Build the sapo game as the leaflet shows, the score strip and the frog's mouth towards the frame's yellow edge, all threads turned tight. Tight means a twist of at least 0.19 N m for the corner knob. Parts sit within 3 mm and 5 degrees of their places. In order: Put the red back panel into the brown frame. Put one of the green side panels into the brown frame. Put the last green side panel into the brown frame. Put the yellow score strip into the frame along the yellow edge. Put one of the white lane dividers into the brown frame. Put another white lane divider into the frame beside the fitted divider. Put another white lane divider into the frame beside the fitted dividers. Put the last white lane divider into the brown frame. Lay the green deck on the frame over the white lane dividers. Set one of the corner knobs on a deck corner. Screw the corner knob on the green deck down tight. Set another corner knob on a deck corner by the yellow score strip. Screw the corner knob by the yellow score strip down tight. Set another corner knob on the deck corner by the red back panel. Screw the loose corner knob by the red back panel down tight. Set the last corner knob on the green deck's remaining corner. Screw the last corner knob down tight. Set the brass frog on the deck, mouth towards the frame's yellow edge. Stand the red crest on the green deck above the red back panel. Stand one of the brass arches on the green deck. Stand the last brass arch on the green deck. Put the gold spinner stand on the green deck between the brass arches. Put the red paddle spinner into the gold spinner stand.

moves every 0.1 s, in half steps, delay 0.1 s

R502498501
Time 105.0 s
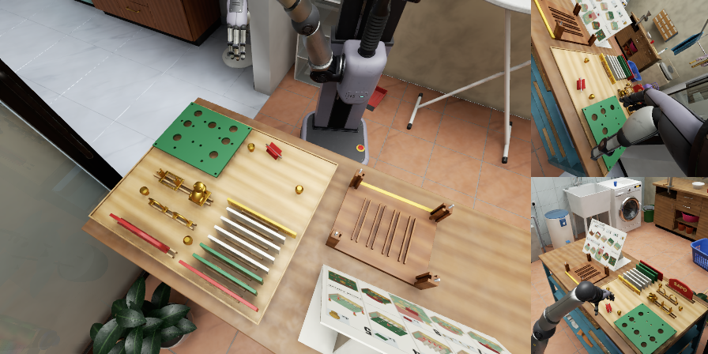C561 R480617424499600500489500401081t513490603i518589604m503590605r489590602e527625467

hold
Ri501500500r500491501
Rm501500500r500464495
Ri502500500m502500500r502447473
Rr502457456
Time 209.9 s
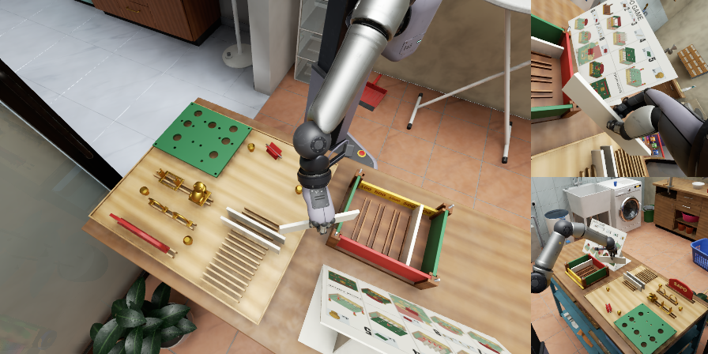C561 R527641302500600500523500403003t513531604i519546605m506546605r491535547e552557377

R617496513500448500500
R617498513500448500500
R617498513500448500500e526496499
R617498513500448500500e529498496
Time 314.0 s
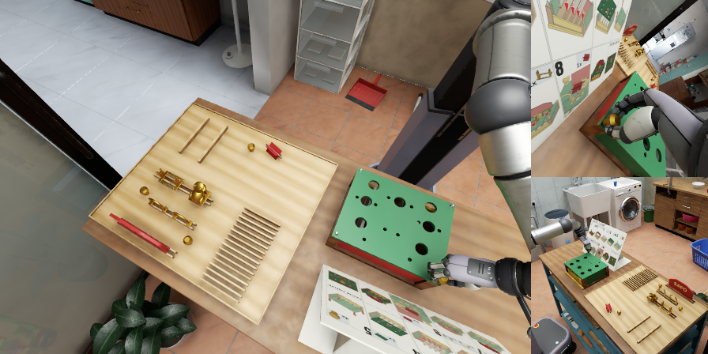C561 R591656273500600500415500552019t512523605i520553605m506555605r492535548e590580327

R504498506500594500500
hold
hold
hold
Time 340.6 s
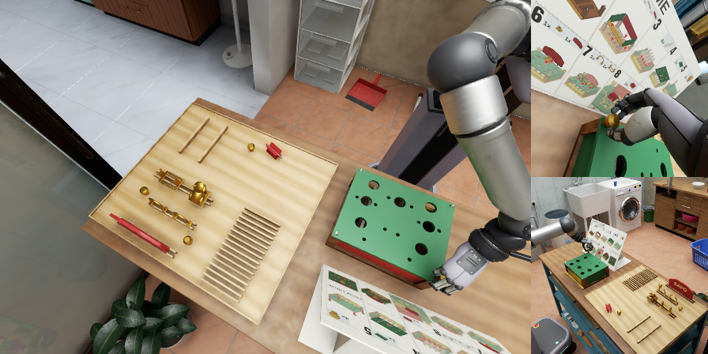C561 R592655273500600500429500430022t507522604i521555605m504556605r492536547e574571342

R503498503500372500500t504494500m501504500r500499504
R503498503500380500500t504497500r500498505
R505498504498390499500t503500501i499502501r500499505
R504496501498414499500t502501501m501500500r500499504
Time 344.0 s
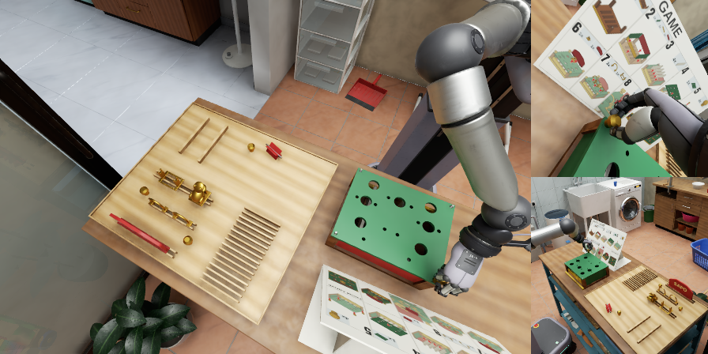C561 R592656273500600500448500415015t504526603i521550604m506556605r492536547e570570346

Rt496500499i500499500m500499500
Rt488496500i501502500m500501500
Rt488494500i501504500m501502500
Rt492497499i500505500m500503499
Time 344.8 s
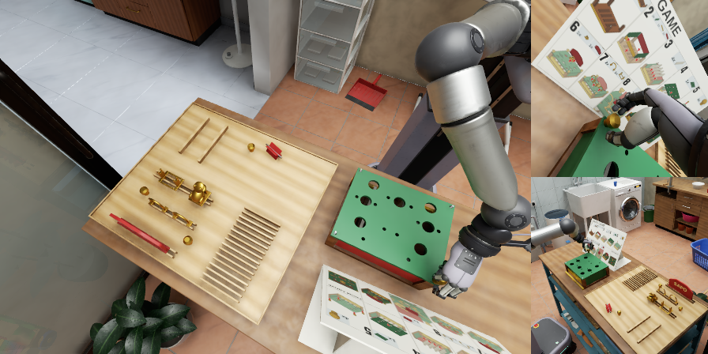C561 R592655273500600500447500415037t507515603i521563605m505566605r492535550e570570346

Rt504499501r500499504
Rr500500503
hold
Rt501500500
hold
R502486501e495500507
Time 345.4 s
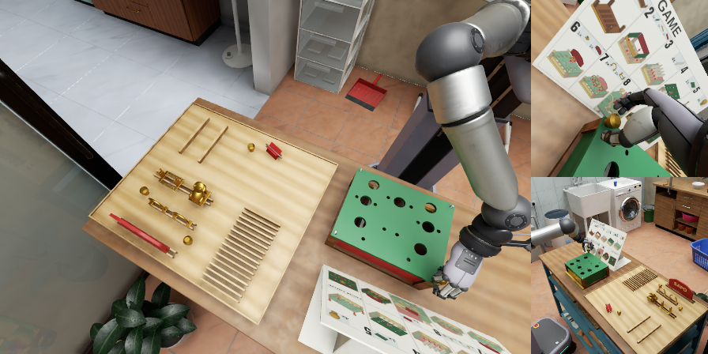C561 R592655273500600500447500415041t512513605i520566606m505566605r492534555e570570346

R502466501
R494444510500504500500
R479430526499510502500
R456438547500518500500
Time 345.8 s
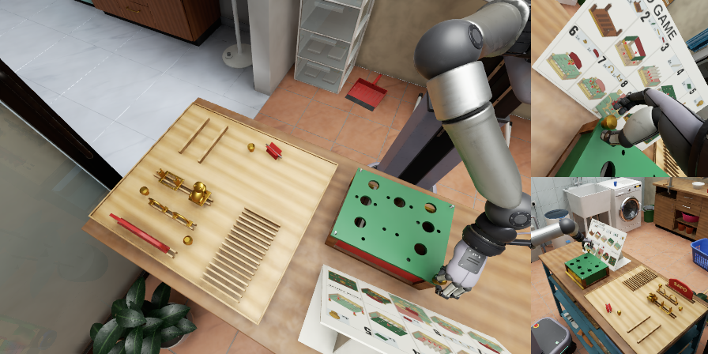C561 R592652273500600500447500415041t512513605i520566606m505566605r492534555e569568348

R432462570500528500500
R414486589500534500500
R404502598502540501500e451520599
R401508601502542501500e452534606
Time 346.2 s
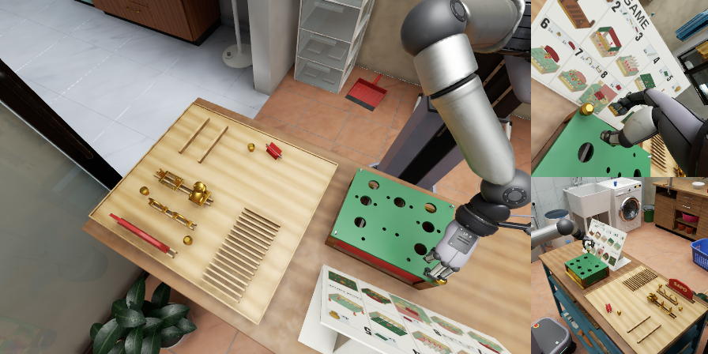C561 R582644282500600500437500423041t512513605i520566606m505566605r492534555e564565359

R400510603502542501500
R400510603500542500500
R400510603500542500500
R400510603500542500500
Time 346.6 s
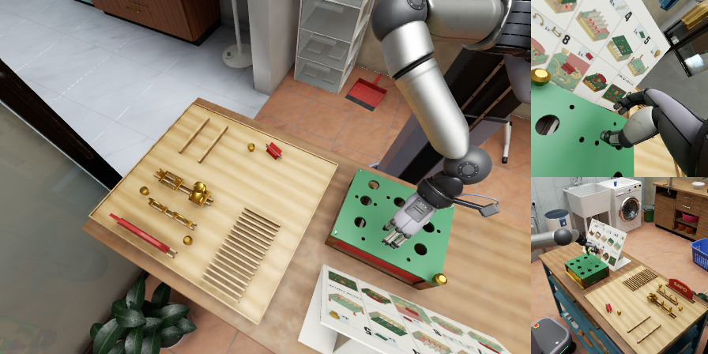C561 R566646297500600500421500439041t512513605i520566606m505566605r492534555e556571376

R401512601502542501500
R401514601502542501500
R401516601502542501500
R400520603502542501500e528606603
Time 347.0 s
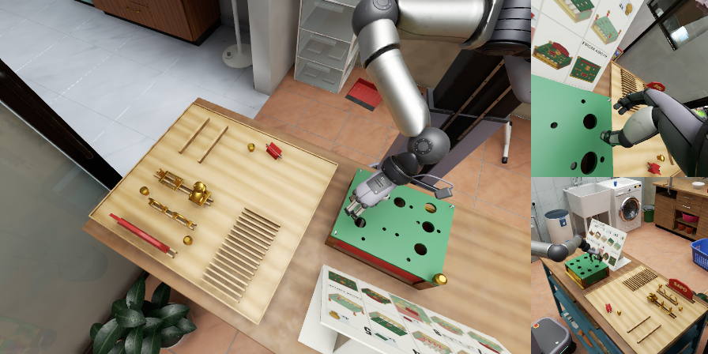C561 R550647313501600500409500458041t512513605i520566606m505566605r492534555e554584395

R400522603499542502500e536592589
R400524603501542503500
R400526603501542503500
R400526603502542501500
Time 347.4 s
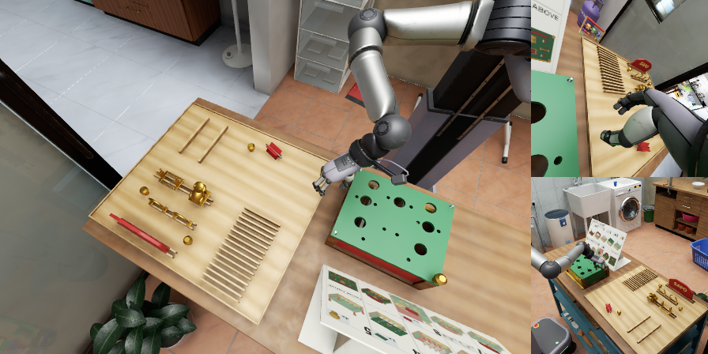C561 R534651329501600499402500479041t512513605i520566606m505566605r492534555e559600410

R398526602500542500500
R398526602500540500500
R399526600501540503500e520524525
R401526601501540503500
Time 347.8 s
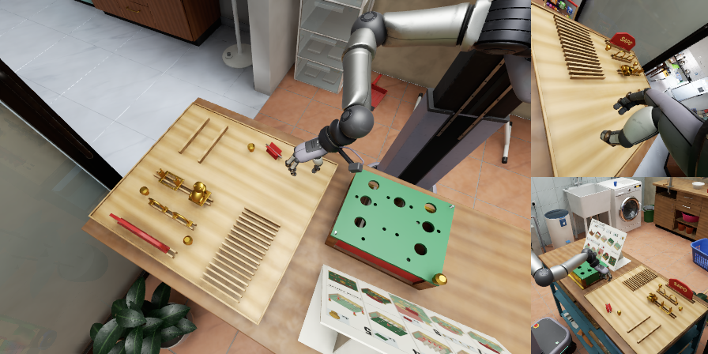C561 R518655345501600499400501501041t512513605i520566606m505566605r492534555e563605418

R399526600501542503500
R399526600500542500500
R399526600500542500500
R401526599500542500500e491498484
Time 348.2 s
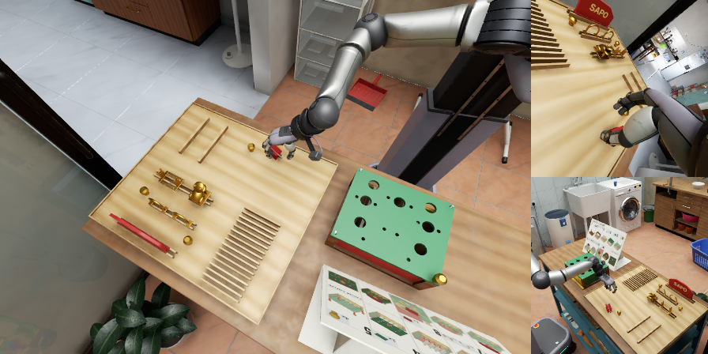C561 R502660360500600500403500523041t512513605i520566606m505566605r492534555e565608420

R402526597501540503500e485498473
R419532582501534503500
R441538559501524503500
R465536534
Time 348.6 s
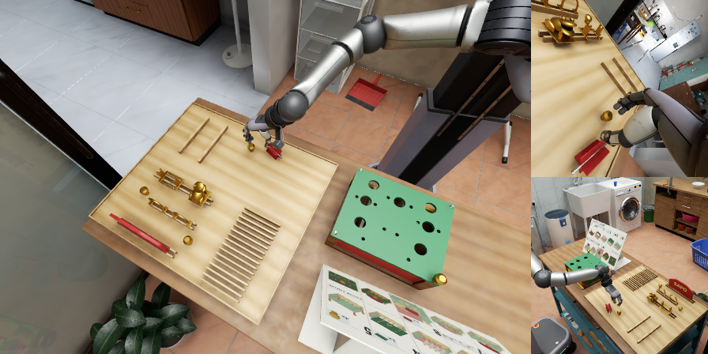C561 R487664375501600500410501543041t512513605i520566606m505566605r492534555e564607417

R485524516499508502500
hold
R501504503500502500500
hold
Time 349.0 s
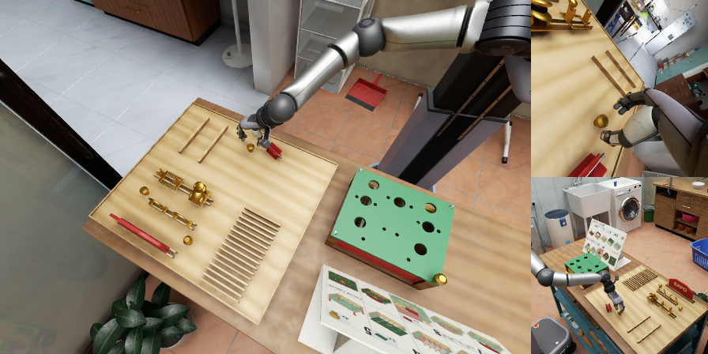C561 R482669380500600500413500549041t512513605i520566606m505566605r492534555e562607414

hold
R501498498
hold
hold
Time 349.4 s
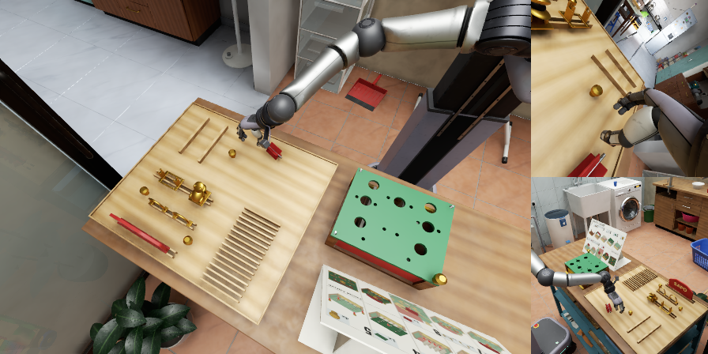C561 R482669380500600500413500549041t512513605i520566606m505566605r492534555e562607414

R503486499
R503476499
R502468501
R502470501
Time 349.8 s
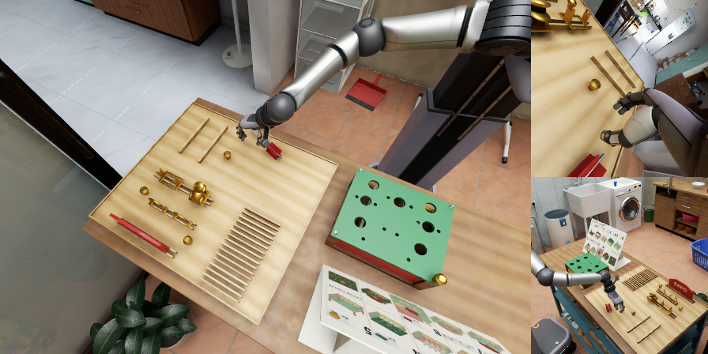C561 R482668380500600499413500549041t512513605i520566606m505566605r492534555e562607414

R502478501
R503486499
hold
hold
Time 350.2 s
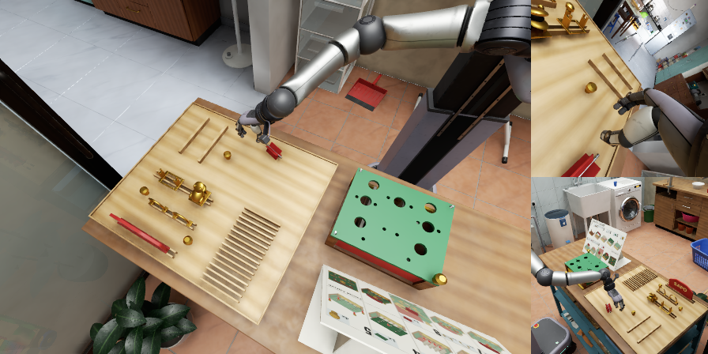C561 R482664380500600499413500549041t512513605i520566606m505566605r492534555e562606415

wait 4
R501498496
hold
hold
hold
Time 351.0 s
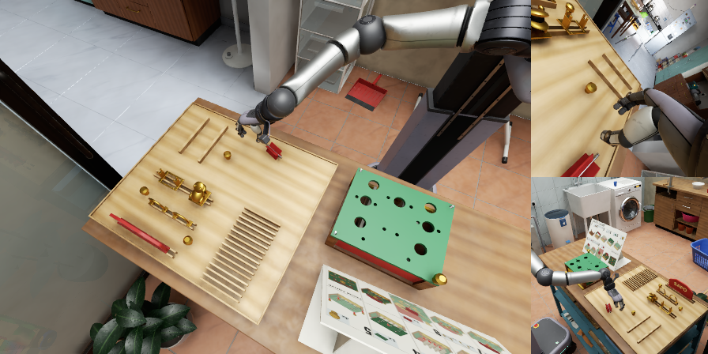C561 R482664380500600499413500549041t512513605i520566606m505566605r492534555e562606415

hold
B497498503
B489490513
B477480526
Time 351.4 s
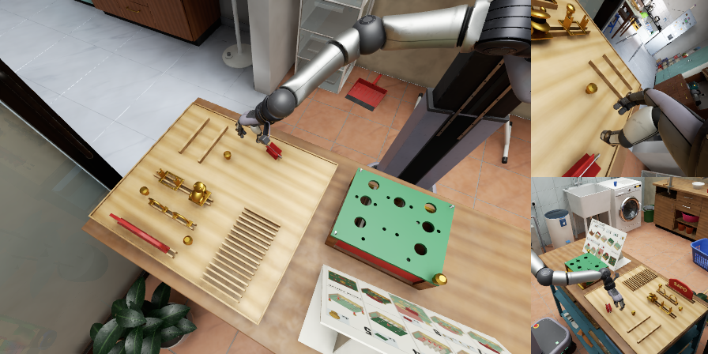C561 R482664379500600500413500549041t512513605i520566606m505566605r492534555e562606415

B467470539
B459464547
B456460551
B457461551
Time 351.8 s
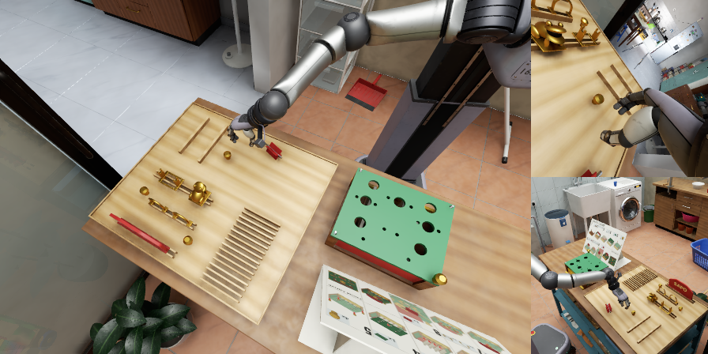C561 R475664375500600500408500538041t512513605i520566606m505566605r492534555e552606418

B462465546
B470473536
B481483523
B492493510
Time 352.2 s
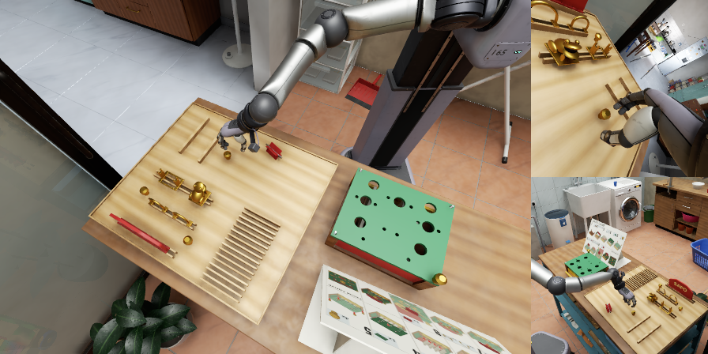C561 R469664369500600499404501527041t512513605i520566606m505566605r492534555e540606422

hold
hold
hold
hold
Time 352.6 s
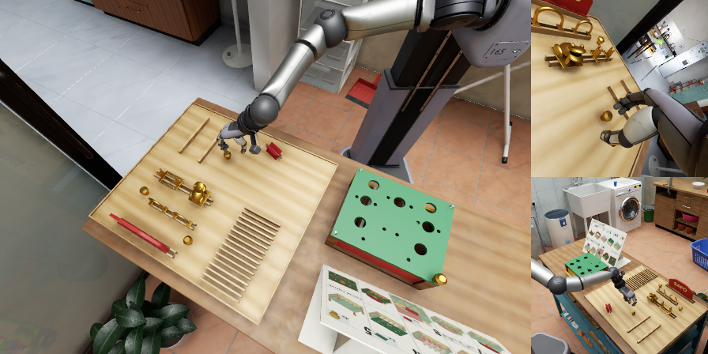C561 R470664368500600500403500526041t512513605i520566606m505566605r492534555e538606422

hold
hold
hold
R503498503500492500500
